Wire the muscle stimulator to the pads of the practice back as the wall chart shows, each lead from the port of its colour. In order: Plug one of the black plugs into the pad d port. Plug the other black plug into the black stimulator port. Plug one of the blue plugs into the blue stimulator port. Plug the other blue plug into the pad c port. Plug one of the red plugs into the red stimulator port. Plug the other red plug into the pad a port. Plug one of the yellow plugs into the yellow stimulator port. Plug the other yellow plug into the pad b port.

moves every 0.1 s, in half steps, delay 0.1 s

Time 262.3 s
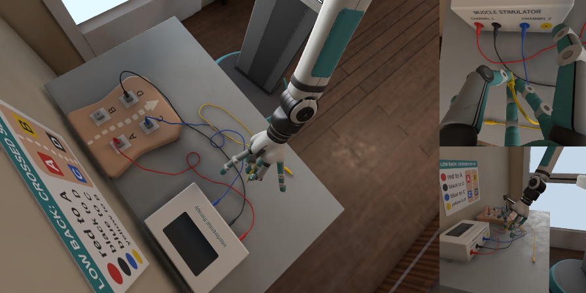C572 R540669283472583451514553583007t500483646i589471645m506505647r494506647l401468641e563533371

R450524506472546520500
R454530504467542519500
R458538501463538517500
R464546499459532515500
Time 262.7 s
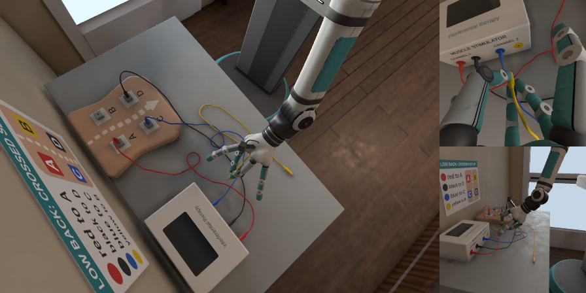C572 R528674284445568451531571563007t500483646i589471645m506505647r494506647l401468641e565542365

R468548493458526513500
R466544487463520510500
R467538485476512505500
R468532486490506503500
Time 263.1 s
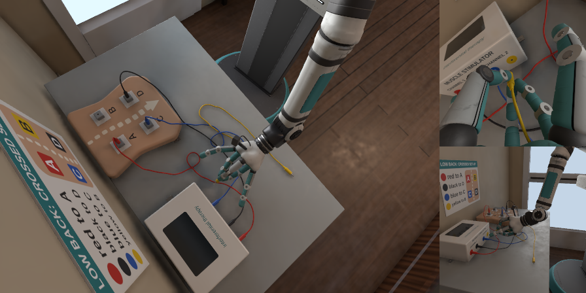C572 R520683281430547447534588533006t500483646i589471645m506505647r494506647l401468641e566561358

R475522489
R483514490
R491506494
hold
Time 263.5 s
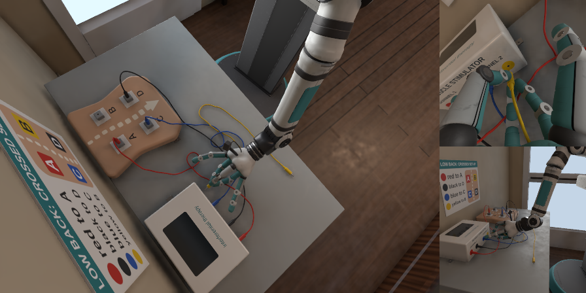C572 R515689278428544447534590528006t500483646i589471645m506505647r494506647l401468641e563570356

hold
hold
R498498501498500501500
R496502501
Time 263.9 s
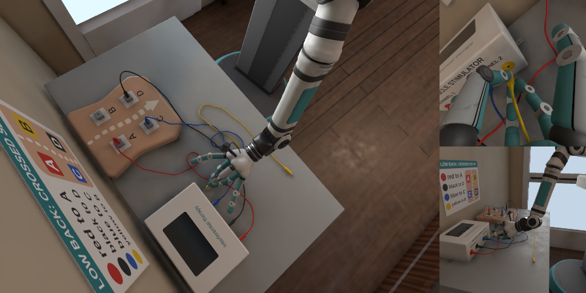C572 R514689277428544446534590528006t500483646i589471645m506505647r494506647l401468641e563570356

R492504499497498500500
R492500499
R493498497
R495496496
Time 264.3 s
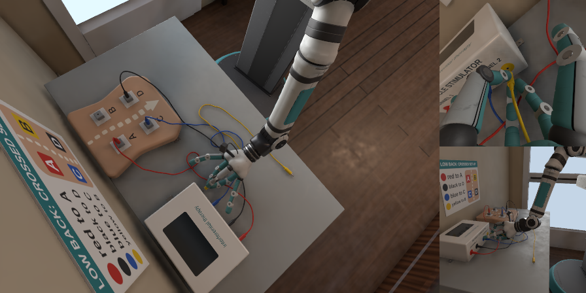C572 R513690277428543445533590527006t500483646i589471645m506505647r494506647l401468641e562571356

R496498498
R496498498
R494498499
R496500501
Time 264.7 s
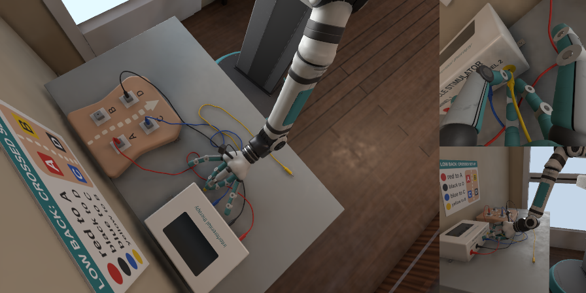C572 R512690275428543445533590527006t500483646i589471645m506505647r494506647l401468641e561572356

R496504501
R497506500
R497506500
R494506499
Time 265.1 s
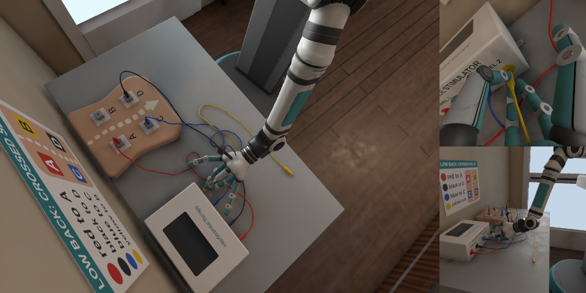C572 R511691275428543445533590527006t500483646i589471645m506506647r493506647l401468641e561573356

R494504499r506495496
R493502497
R492500496
hold
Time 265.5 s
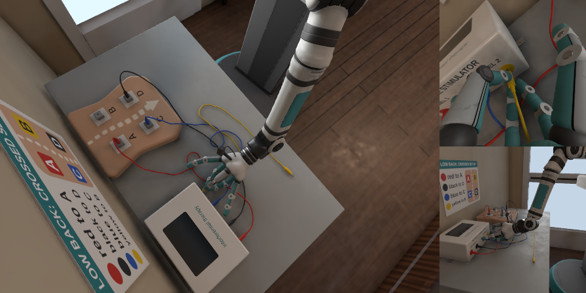C572 R511692275428543445533590527007t500484645i589471645m506507647r493507647l401468641e561575356

hold
R496498501
hold
Rr506494496
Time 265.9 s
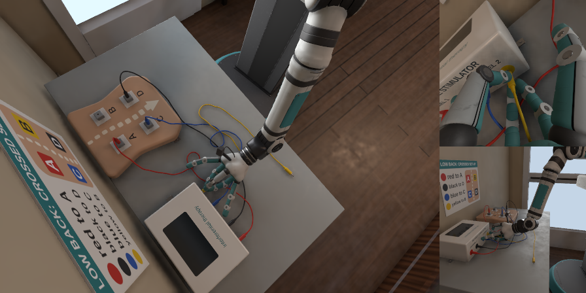C572 R510692275428543445533590527007t500484645i589471645m506507647r493507647l401468641e561575356

R498498501t500502499i505499498m497497497r504497497l497499498
R500498503t500499501i514496492m501503499r500503499l496498497
R500496503t500497501i519494488m504508499r496508499l490496492
Rt500496502i517495489m505509500r495508500l492497493
R501494504i512496491r495508499
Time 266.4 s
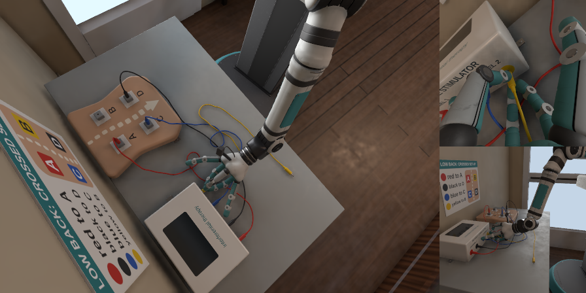C572 R510692275428543445533590527011t500483646i600468639m507509646r492510647l397466638e561574356

R502494503i507498494r496506500l495498495
R506494505497498502500m501501500r497505500l495498495
R510494510495496506500i502499498
R512494513493496507500
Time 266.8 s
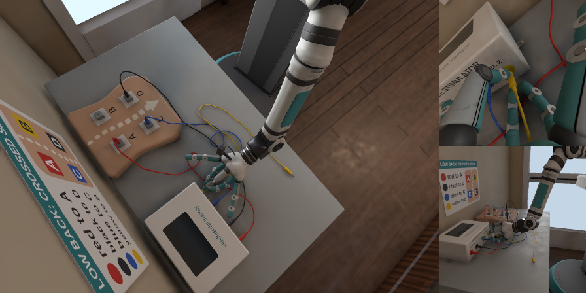C572 R511691275428542445533591526024t500480647i612464630m512516647r487517646l390464631e561574356

R514494512492496506500r500500501
R510496510495496504500
Rr501499500
Rr502498500
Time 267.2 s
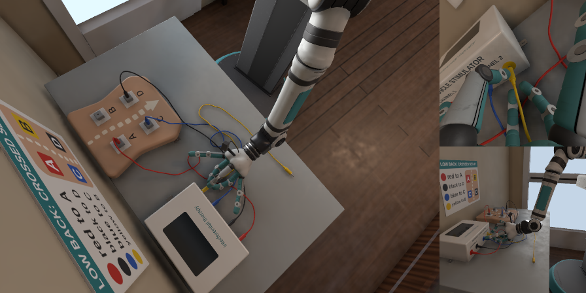C572 R514691277428536441528593523025t500480647i613463629m511516646r487518647l388463629e562574355

hold
Rt500502500m499499500r501499500
Rt500505500m497497500r502497500
R500500503498500501500t500506500m497496500r503495500
Rt500506500m497496500
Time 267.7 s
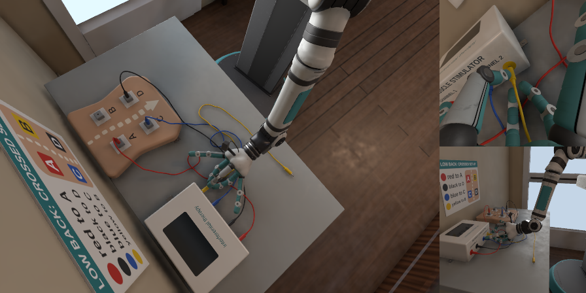C572 R514691277428536440528593523020t500483647i613463629m510514647r489515647l388463629e562574356

R500500500t500505500m497496500r503495500
Rt500502499m499498499r501498499
R500500503t500506497i496501503m497496498r503496498l502501502
R500500503t500501500i500500501m499498500r502498500l499500500
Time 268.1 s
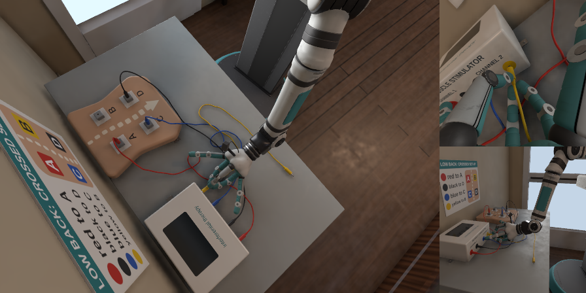C572 R514691277428536440527593523009t500488647i613463629m507510646r492511647l388463629e562575355

Rt500499500m501501500r500501500
Rt500501499i501500500m499498499r502498499l500500501
Rt500505497i496501504m497496497r503496497l506502505
Rt500506497i494502505r504495497
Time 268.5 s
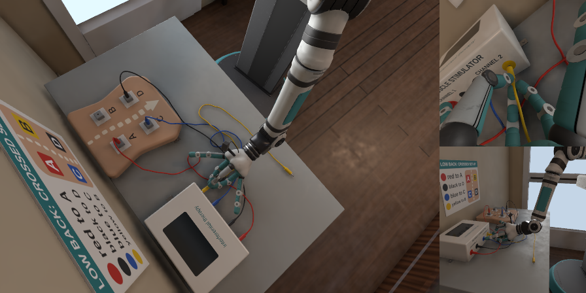C572 R514691277428536440527593523006t500490645i612463630m507509646r493509646l387463629e562575355

Ri494502505m497496498l508503507
R500498503i494502505l505502504
Ri494502505l503501502
Ri494502505l502501502
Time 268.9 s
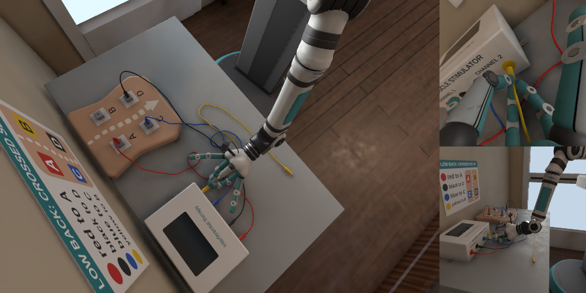C572 R514691277428536440527593523004t500492645i605466636m507508646r493508646l398467638e562576355

R498498501i494502504l503501502
R497498500500502500500i497501502l504501502
R494498499
R493496497i497501502l503501502
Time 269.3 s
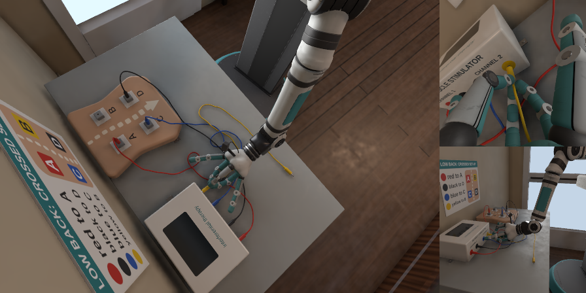C572 R514692277428536441527593523004t500492645i599468640m507508646r494508646l402468641e562576355

R490494497l505502502
R489494495
R489494495
R491494494l504501502
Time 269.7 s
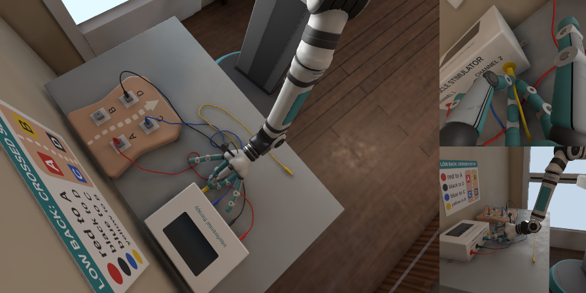C572 R513691276428536441527593523003t500493644i596469642m507509646r494509646l408470643e562576355

R490494493
R488496494
R487496492
R487498492
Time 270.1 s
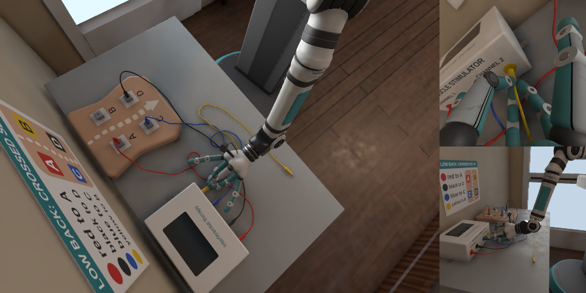C572 R512691276428536441527593523003t500495643i596469642m507509646r493510646l411471645e562576355

R485498493
R484498492
R483496490
R486498491
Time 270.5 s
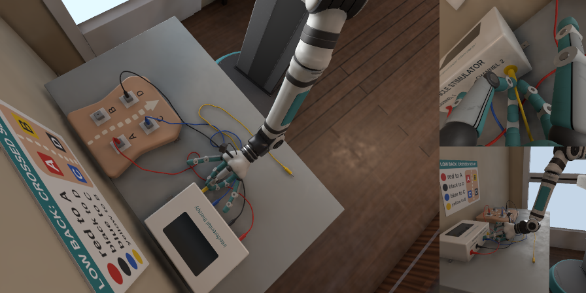C572 R511691275428536441527593523004t500496642i596469642m508510647r493511647l411471645e561576355

R488498494
hold
hold
R494498499t500497502i501500499m496496497r503495497l499500499
R500496503t500488505i506498495m501503499r498503499l491497495
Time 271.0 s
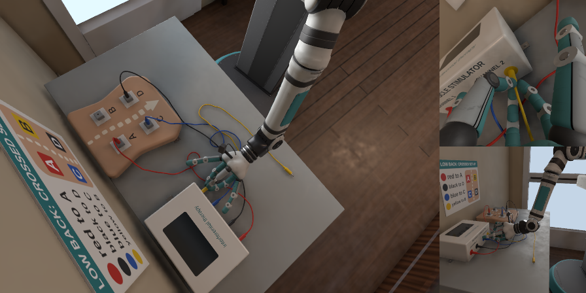C572 R511691275428536441527593523004t500497641i596469642m508510647r492511647l411471645e561576356

R501496502t500481504i513496491m508513500r491513500l484495490
R501494502t500471504i515495489m512517500r488517500l483495490
R502494506i512496491m511515501r489515501l487496491
R505494506m507509500r492511500l490497492
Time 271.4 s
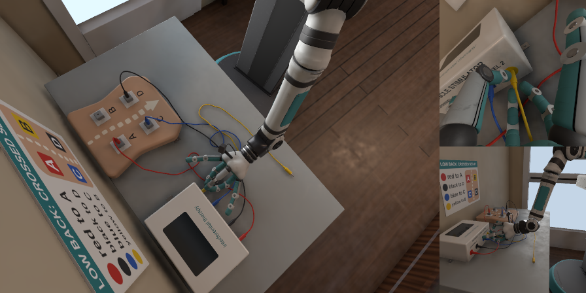C572 R511690275428536441527593523029t500478646i607465635m514519646r486519646l398467637e561575355

R504494505m503504500r495507500
R504494505r496505500l496499496
R504492505l496499496
R504490505
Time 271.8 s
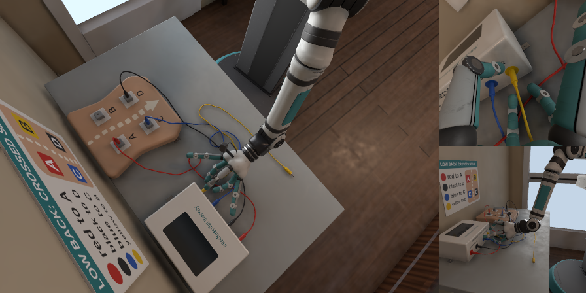C572 R512689276428536441528593523053t500466646i612463630m520528647r479529646l391465633e562574356

R502488503
R501486504r500500501
R502482506
R504476505r502498500
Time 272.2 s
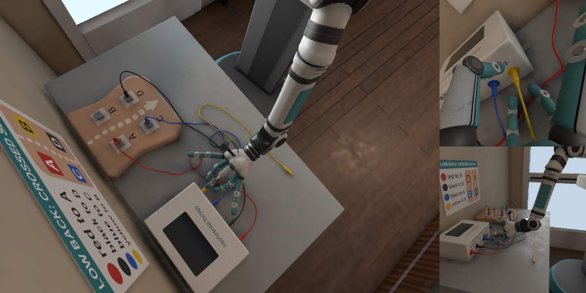C572 R513687276428536441527593523055t500466646i613463629m520528647r477531646l391465633e562572356

R506464505r502497500
R507456510
R509452513
R511456512
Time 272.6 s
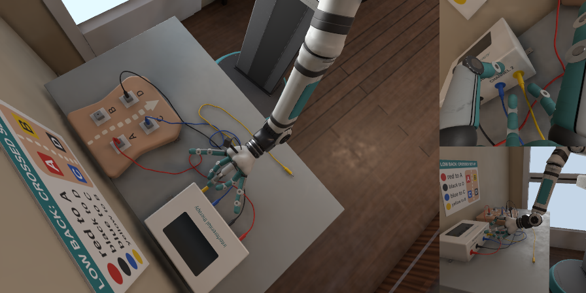C572 R514681277428536441527593523053t500466646i613463629m520528647r479528647l391465633e563565357

R509466509
R505476506
R501486504
hold
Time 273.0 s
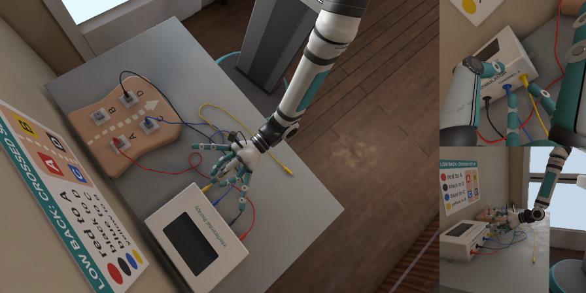C572 R516673279428536441527593523053t500466646i613463629m520528647r479528647l391465633e564558359

R500498503
hold
R502496503m499499500r501499500l496498496
R516490505502496499500t500502499m498498499r502497499
R533484511505492496500t500500501m499499500r501499500
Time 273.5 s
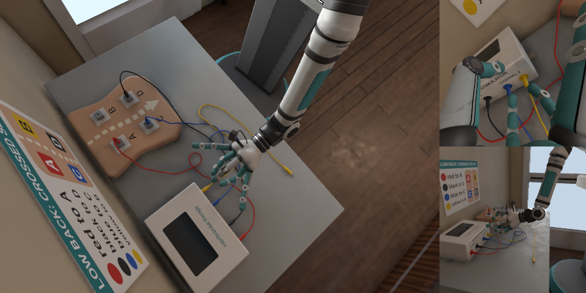C572 R516673279428536441527593523052t500466646i613463629m520528647r480527647l391465633e564558359

R545478514514484492500t500500501l497499497
R549476516523474488500l496499496
R552478517528466484500
R553480518531460482500
